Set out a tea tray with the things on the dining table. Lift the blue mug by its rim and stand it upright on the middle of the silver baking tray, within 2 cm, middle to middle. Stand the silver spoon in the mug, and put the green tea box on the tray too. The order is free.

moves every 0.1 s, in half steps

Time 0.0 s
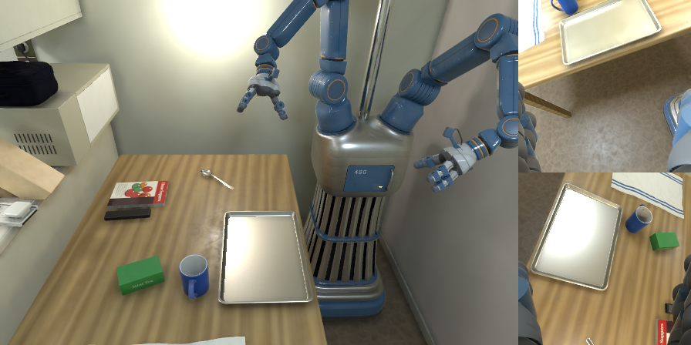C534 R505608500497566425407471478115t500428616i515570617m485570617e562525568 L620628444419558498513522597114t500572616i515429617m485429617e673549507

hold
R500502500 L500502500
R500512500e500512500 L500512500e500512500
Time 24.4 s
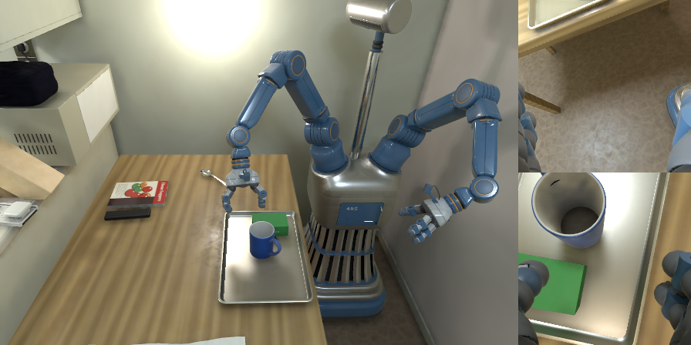C534 R492673460512583446403500478086t500445616i515553617m485554618e525584539 L620674444419558498513522597114t500572616i515429617m485429617e673596506

R474512589517476510500t500512497i500488496m500489497
R474514589517476510500t500513495i500488495m500488495
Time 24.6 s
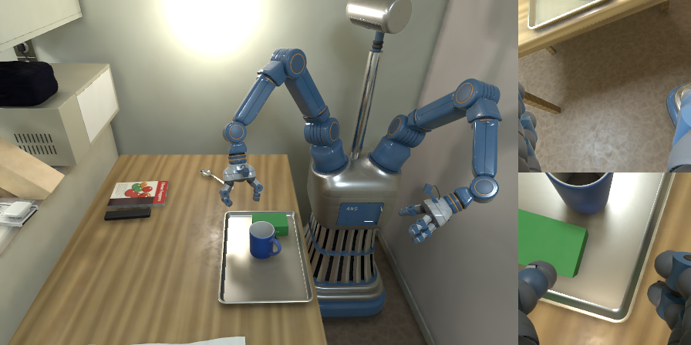C534 R489675472514588455406498467070t500453615i515545616m485546617e526583542 L620674444419558498513522597114t500572616i515429617m485429617e673596506

R474516589519478511500t500513493i500487493m500488493
R477516588517478510500t500512494i500487495m500488494
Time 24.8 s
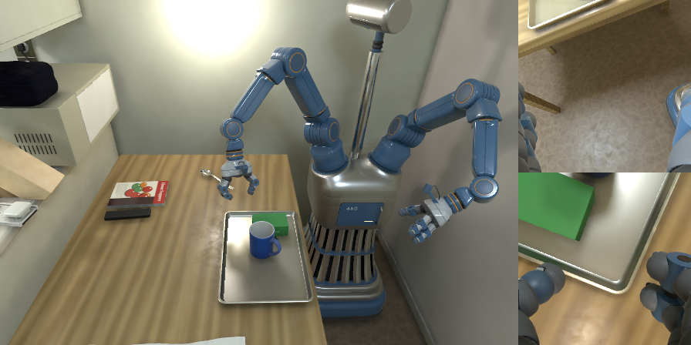C534 R486677482513591462409496459056t500460611i515538612m485539613e526582544 L620674444419558498513522597114t500572616i515429617m485429617e673596506

R477518588516478512500t500512496i500488497m500488496
R474518589516478512500t500511498i500489498m500488498
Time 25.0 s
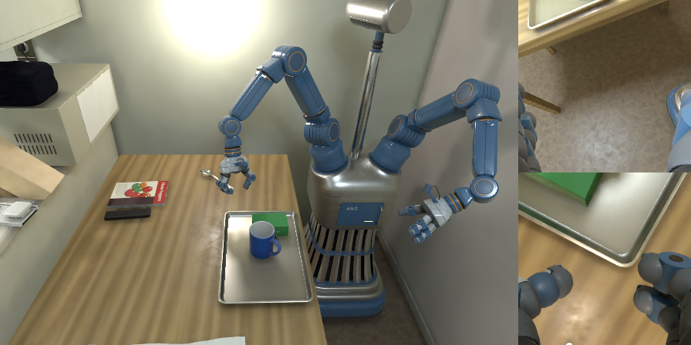C534 R484678489513593467412495453046t500465609i515533610m485535611e526582546 L620674444419558498513522597114t500572616i515429617m485429617e673596506

R475520587517478510500t500510499i500489499m500490499
R475524587519478511500t500506499i500494499m500494499
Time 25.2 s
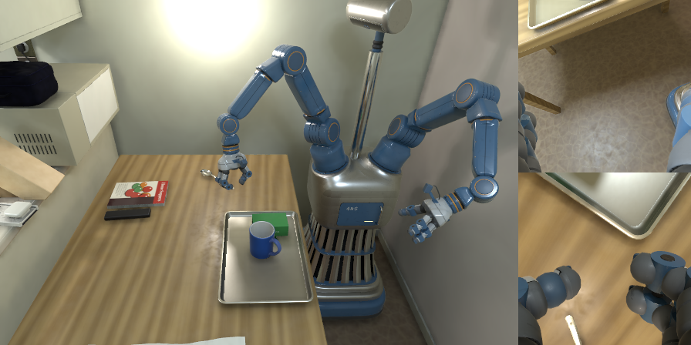C534 R481681502511596475418495443032t500472608i515526610m485527610e526581547 L620674444419558498513522597114t500572616i515429617m485429617e673596506

R476526586519476511500t500505500i500494500m500494500
R476528586518476513500i500498500
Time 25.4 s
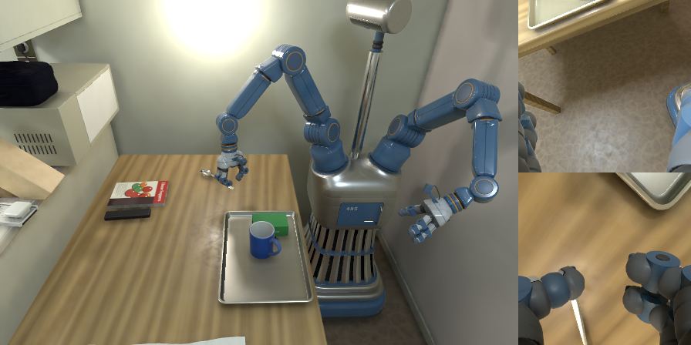C534 R478684511509598483424496436028t500474608i515524610m485525610e526582548 L620674444419558498513522597114t500572616i515429617m485429617e673596506

R477532584518476513500t500503499i500497499m500497499
R479532578517476510500t500502500i500498500m500498500
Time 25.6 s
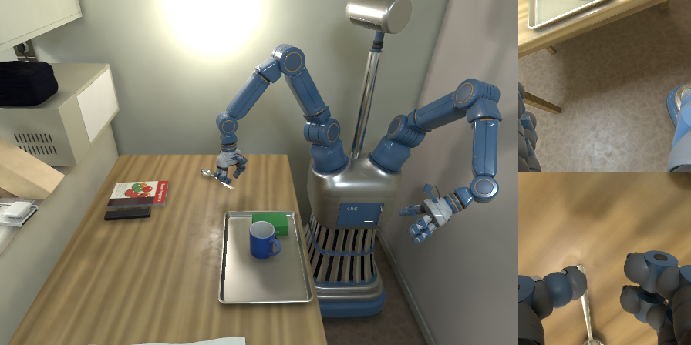C534 R475688520505599490430497429025t500476608i515523609m485523610e525582548 L620674444419558498513522597114t500572616i515429617m485429617e673596506

R480532571517478510500t500503498i500497498m500497498
R484528556513482510500t500507496i500494497m500494497
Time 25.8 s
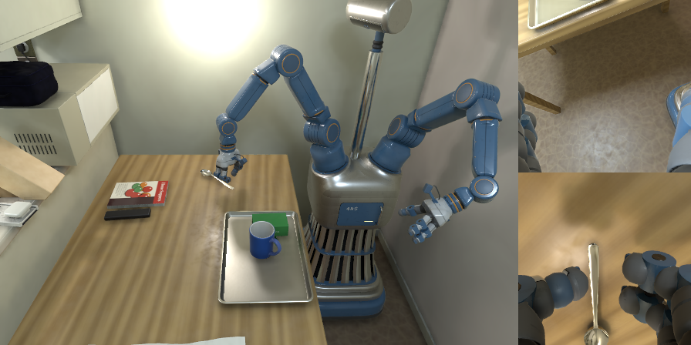C534 R473691527502600496436499423022t500477607i515521609m485522609e524583548 L620674444419558498513522597114t500572616i515429617m485429617e673596506

R491520536509488508500t500501500i500499500m500499500
R495512520507494504500t500503499i500497499m500497499
